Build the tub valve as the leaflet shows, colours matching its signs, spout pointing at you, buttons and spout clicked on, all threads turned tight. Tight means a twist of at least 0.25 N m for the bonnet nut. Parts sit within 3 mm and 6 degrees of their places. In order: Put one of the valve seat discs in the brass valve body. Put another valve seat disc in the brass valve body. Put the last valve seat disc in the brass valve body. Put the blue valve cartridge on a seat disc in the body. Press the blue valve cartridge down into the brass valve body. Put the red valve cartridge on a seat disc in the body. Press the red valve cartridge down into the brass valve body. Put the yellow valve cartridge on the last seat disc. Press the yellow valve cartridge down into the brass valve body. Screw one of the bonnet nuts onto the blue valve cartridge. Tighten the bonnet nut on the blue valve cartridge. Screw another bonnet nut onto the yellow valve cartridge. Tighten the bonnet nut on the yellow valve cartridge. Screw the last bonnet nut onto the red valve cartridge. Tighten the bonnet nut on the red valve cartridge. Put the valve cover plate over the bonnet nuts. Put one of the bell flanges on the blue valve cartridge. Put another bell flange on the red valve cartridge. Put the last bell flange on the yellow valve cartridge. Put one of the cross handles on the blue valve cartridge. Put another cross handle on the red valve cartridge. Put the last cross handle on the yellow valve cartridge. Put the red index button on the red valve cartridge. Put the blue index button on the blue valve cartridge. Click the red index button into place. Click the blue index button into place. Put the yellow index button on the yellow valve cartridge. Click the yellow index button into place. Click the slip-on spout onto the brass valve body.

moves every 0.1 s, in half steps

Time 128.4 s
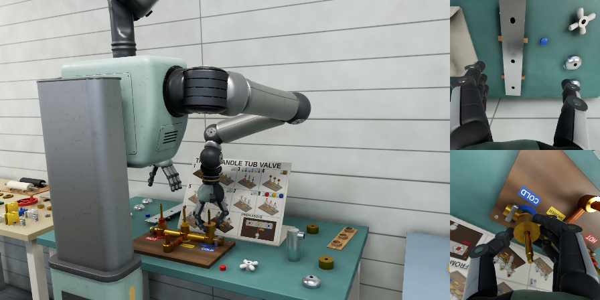C510 R483619554495600499400495493038t500474644i523522646m500530647r477518645e552521538 L427606644500600501415499553126t500576645i523427646m500426647r477425647e363508621

R506500495500606500500e504508489
R503500495500604500500e498492501
R503500495499604498500
R503500495500604497500e497504505
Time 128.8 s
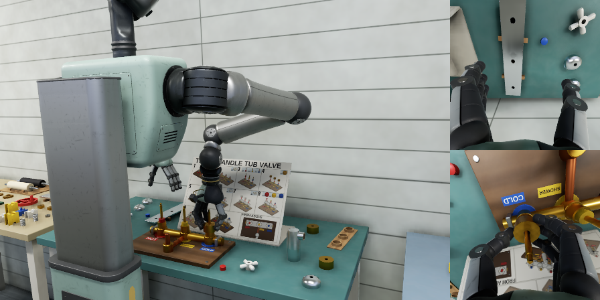C510 R483619553497600503424496565038t500474645i523522646m500530647r477518645e552521537 L427606644500600501415499553126t500576645i523427646m500426647r477425647e363508621

R503502495502604499500t500507499i500497500m500487497e491490514
R502502496502604499500t500502499i500499500m500496499
R502502496500590500500t500499500i500501500m500501500r500501500e491498511
R503502497500520500500
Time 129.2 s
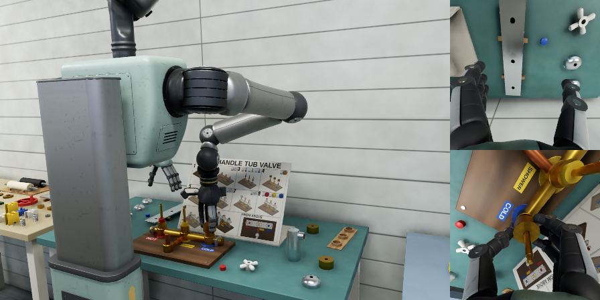C510 R483620553500600505480495598041t500473645i523523646m500532647r477518645e550521540 L427606644500600501415499553126t500576645i523427646m500426647r477425647e363508621

R504500499500442500500i500501500m500501500r500502500
R503498500500404500500t500499500i500501500r500502500
R503498500500396500500t500497500i500502500m500503500r500504500
R500498500500398500500t500493500i500508500m500507500r500510501e504480502
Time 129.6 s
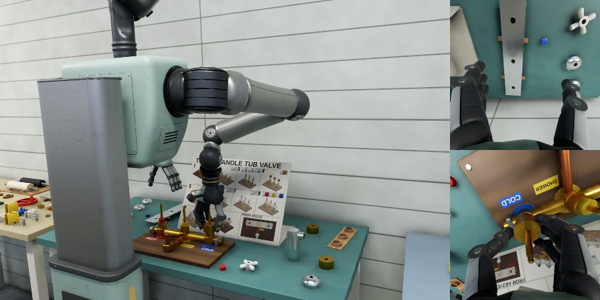C510 R483620553497600503422496563045t500471645i523527646m500534647r477522645e551519539 L428606644500600501415499553126t500576645i523427646m500426647r477425647e363508621

R500500500500398500500t500491500i500512500m500509499r500514501
R498498501500396500500m500505499r500512501
R498498501498396501500i500505500m500501499e495482510
R498498501500396503500m500498500r500504500
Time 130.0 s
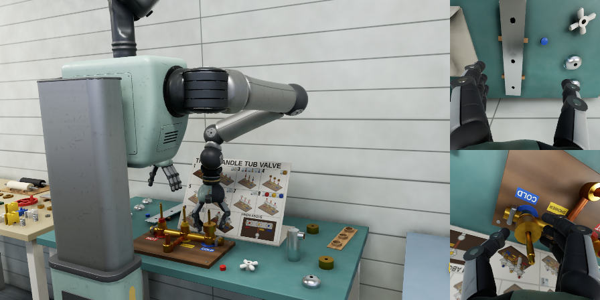C510 R483620554495600499401495491058t500464645i523536646m500539646r477534646e550515541 L427606644500600501415499553126t500576645i523427646m500426647r477425647e363508621

R498500501501396502500m500497500
R497500497500398500500e481480521
R497498500500396500500m500498500
R496498501500396500500
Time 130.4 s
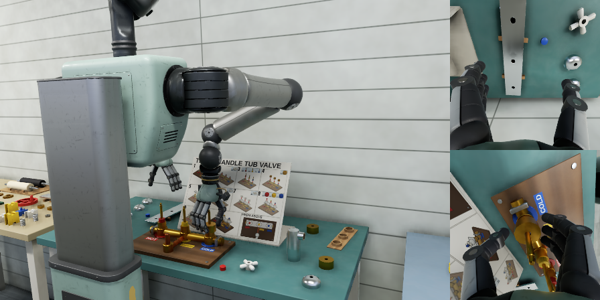C510 R483620554497600495435495424056t500463645i523536646m500537646r477536646e547510545 L427606644500600501415499553126t500576645i523427646m500426647r477425647e363508621

R496500498500396500500e478482524
R497498497501396502500
R496498495501398502500
R496498495500398500500e471478525
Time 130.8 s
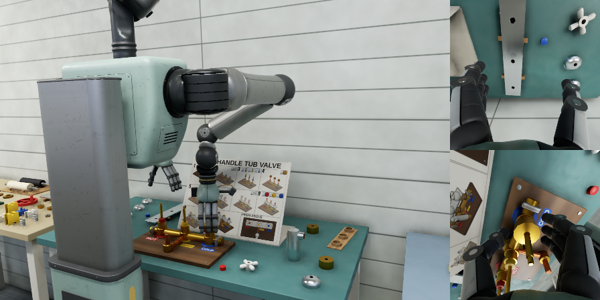C510 R482620554501600494508494400056t500463645i523536646m500537646r477536646e542507549 L427606644500600501415499553126t500576645i523427646m500426647r477425647e363508621

R496500495500398500500
R497500497500398500500
R498500494498396501500e479478516
R499498493500396503500
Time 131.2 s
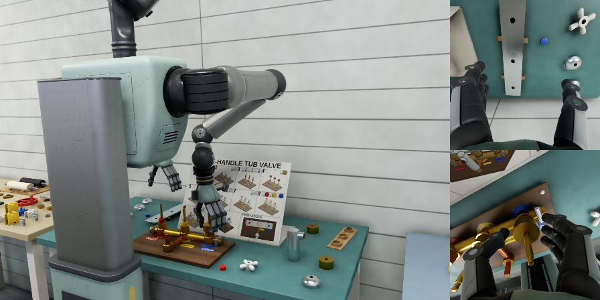C510 R481620554505600495575493434056t500463645i523536646m500537646r477536646e536502554 L427606644500600501415499553126t500576645i523427646m500426647r477425647e363508621

R500498494501398502500
R500500494501396502500e497504503
R502498493500396500500t500502500i500499500m500498500r500499500
R502500493500398500500t500505500i500495500m500495500r500495500
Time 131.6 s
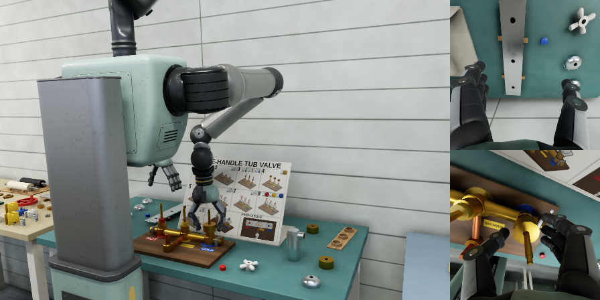C510 R482620553506600499600494505055t500463645i523536646m500536646r477535646e534501555 L428606644500600501415499553126t500576645i523427646m500426647r477425647e363508621

R503500495500398500500t500508500i500492500m500492500r500492500e510512494
R503498497501398502500t500511500i500489500m500490500r500489500
R503498495501396502500t500504499i500498500m500498500r500498500
R503498495500396500500t500515496i500494499m500493499r500494499
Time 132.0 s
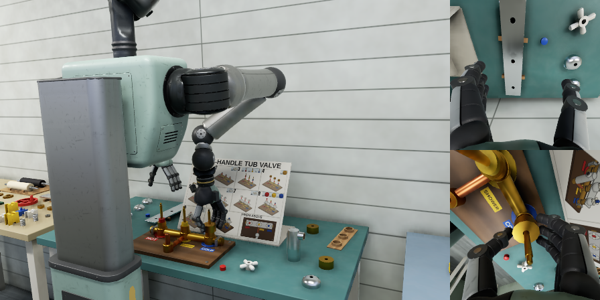C510 R482620552505600504568494573042t500471644i523528646m500531647r477527646e535501554 L428606644500600501415499553126t500576645i523427646m500426647r477425647e363508621

R502498496500406500500t500527489i500488497m500484496r500488497
R502498499500438500500t500535483i500482494m500478493r500482494
Rt500530485i500486495r500487495
Rt500530487i500485496m500474493r500491498
